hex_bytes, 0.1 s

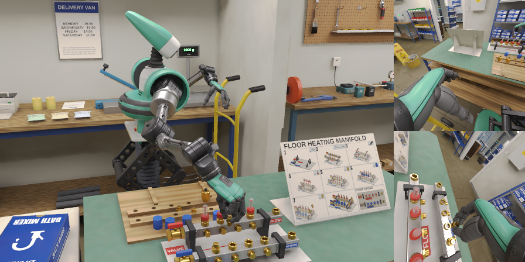R 103 564 923, 0 100 1, 92 0 -40, 9, tips 16 32 124, 24 55 126, 6 56 125, -10 42 58, -22 41 53. L 97 461 1846, -25 84 -47, -86 3 52, 96, tips 15 12 123, 21 -106 124, 4 -106 125, -13 -107 122, -28 -104 102. Base. Camera 724, 0 31 95, 100 -1 0

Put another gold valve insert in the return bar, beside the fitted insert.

7ED81F88A7FE80982DFFF800800800800800800800800800800800800800800800800800800800800800000800800800800800800800800800800800800800800800800800800
